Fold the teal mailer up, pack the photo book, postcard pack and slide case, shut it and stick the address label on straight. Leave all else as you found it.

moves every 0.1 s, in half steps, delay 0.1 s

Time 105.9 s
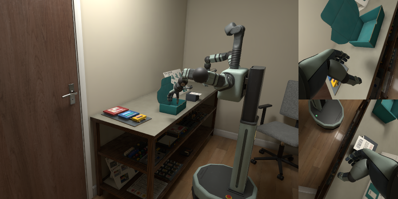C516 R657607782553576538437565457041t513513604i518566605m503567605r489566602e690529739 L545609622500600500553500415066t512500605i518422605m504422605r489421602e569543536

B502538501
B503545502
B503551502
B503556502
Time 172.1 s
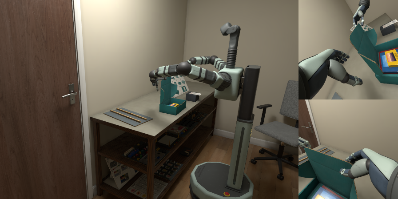C516 R547582719464571439413497549017t513524605i517553605m504553606r489556602e656541752 L513591664518592534514532406072t513503605i518419605m503419605r489419602e552539572

Rt501509497i500494498m500497498
Rt500502500i500497500m500498500
Rt500502500i500498500m500497500r500496500
Rt499500501
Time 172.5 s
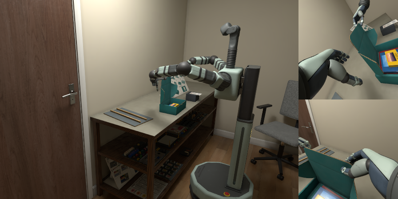C516 R547582719464571439413497549008t513529604i517549605m504550605r489552602e656541752 L512591664518592534514532406072t513503605i518419605m503419605r489419602e552539573

Rt500502500i500498500m500499500
Rt501509497i500494498m500498499
Rt500501500i500499500m500500501
Rt500503499i500498499m500499500r500497500
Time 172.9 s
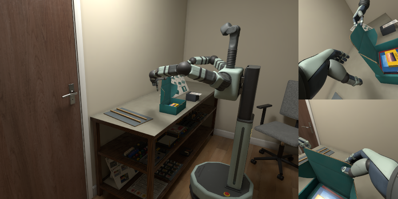C516 R547582719464571439413497549002t513533603i517546605m504548604r489549602e656541752 L512591664518592534514532406072t513503605i518419605m503419605r489419602e552539572

Rt500508497i500495498m500498499r500495500
Rt502517493i500490496m500495497r500495500
Rm500495498
Rr501496498
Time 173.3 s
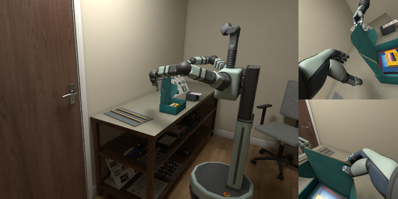C516 R547582719464571439413497549000t513535603i518546604m504546604r489545603e656541752 L512591664518592534514532406072t513503605i518419605m503419605r489419602e552539572

Ri499490496r501495498
Rt501515494
Rr501496498
hold
R505498497502500500500
R510500494508500512500
R516502491515500526500e526528514
R521502490519500533500e529536515
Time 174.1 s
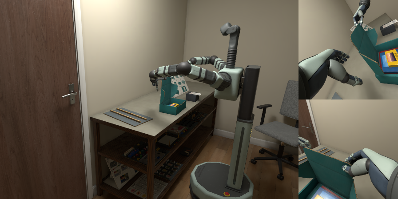C516 R547582718462571441413493549000t513535603i519545604m504546604r490545602e657542753 L512591664518592534514532406072t513503605i518419605m503419605r489419602e552539572

R519504490519500533500t501515493i498489495r500498499e526534512
R517506489519500533500e526536512
R517508489519500533500
R518508492519500533500
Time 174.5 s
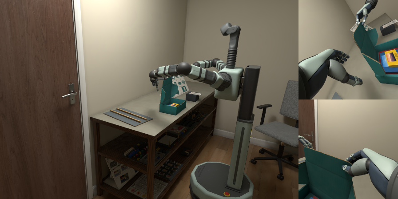C516 R550583717445567450418466546000t514536603i517547605m504545604r490543602e664549756 L512591664518592534514532406072t513503605i518419605m503419605r489419602e552539572

R516510491519500533500t500513494i500486494m500496498
R516512491519500533500
R516514491519500533500
R516518491519500533500
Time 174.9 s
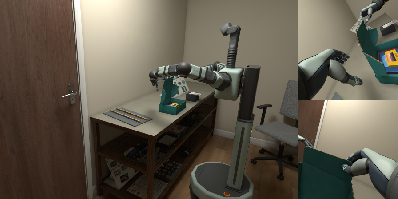C516 R553583715431559458427444540000t515537602i518548605m504545604r490543601e667557757 L512591664518592534514532406072t513503605i518419605m503419605r489419602e552539573

R514522491519498533500t497512495i497484493m500498499
R514526491519498533500
R514530493519500533500
R512536494520502531500
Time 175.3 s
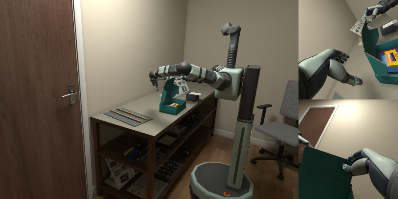C516 R556585713417544465446421530000t516538602i517549606m503545604r490542601e666567757 L513591664518592534514532406072t513503605i518419605m503419605r489419602e552539573

R509540496520502531500t496509496i500484494
R507544497520500531500t495507497m501496499
R504548499520500531500t494506497i500481492m501494497r500498499e471564481
R502550498520500531500
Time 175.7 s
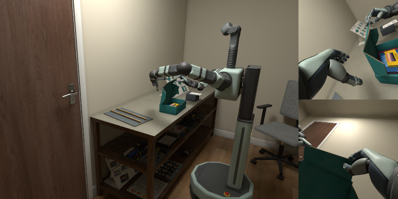C516 R559589712408526470467407519000t517540601i518550606m503547605r490544602e661577755 L513591664518592534514532406072t513503605i518419605m503419605r489419602e552539573

R502548500520500531500
R502544502520500531500t495510496i502485494m500494497r501494497e476566470
R497544503520500531500t496512495i502488495e480574463
R492546508519500533500e474578453
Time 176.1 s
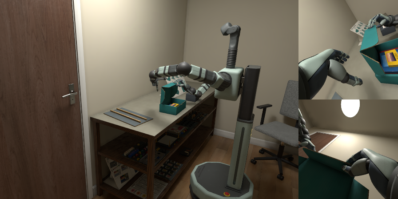C516 R559596712404507472491401505000t514535603i515545605m504547605r489547603e656589750 L512591664518592534514532406072t513503605i518419605m503419605r489419602e552539573

R487546511518500531500t498515494m500494498e467576445
R490536508511500517500
R497522503502500500500t500516493i501491496
R502506500491500484500
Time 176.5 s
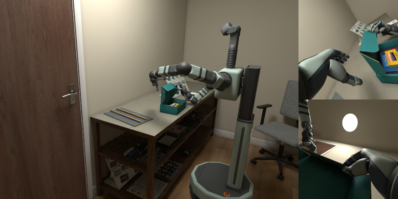C516 R557601713404490473513401493000t511533604i516544604m504549606r489552604e650603741 L512591664518592534514532406072t513503605i518419605m503419605r489419602e552539573

R506494499486498472500t502516493m500491496r502488495e536472531
R507490497483498465500
R507488497481500465500
R507486497481500465500i498493497 L502498500
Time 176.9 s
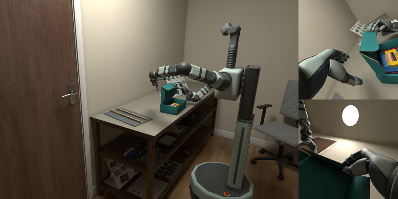C516 R557600713404501473499400500000t511534604i518543604m504548606r489551603e656598746 L512591664518592534514532406072t513503605i518419605m503419605r489419602e552539573

R507486495481498465500
R507484495481498467500t503516493i499493497
R507484497481500467500
R504482499481500465500
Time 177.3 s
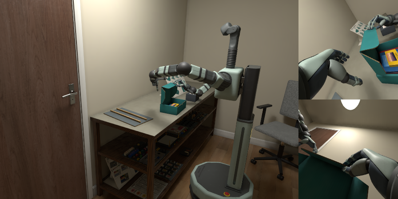C516 R558596712406517472479403512000t511533604i517543604m504548606r489550603e662589752 L512591664518592534514532406072t513503605i518419605m503419605r489419602e552539573

R502482498481498465500t502512495i500495498m500495497r501493497
R498480500483498467500t501504498i499499499m500498499r500498499
R496478501483500467500t499500500i499500500m500501500r500501500
R495476503482500469500i500501500
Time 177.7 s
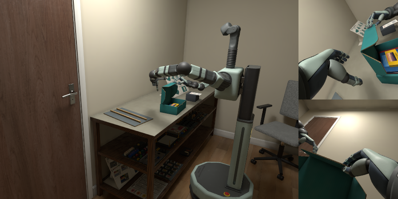C516 R559592712413537468454415525000t511532604i518543604m504547605r490549603e668579755 L512591664518592534514532406072t513503605i518419605m503419605r489419602e552539573

R499476504482500469500t500501500i500501500m500501500r500501500
R506476510483500474500t500500499i500501500m500501500r500501500
R516476520487500477500i500501500m500502500r500502500
R538478541490500479500t500496500i500504500m500505500r500505500
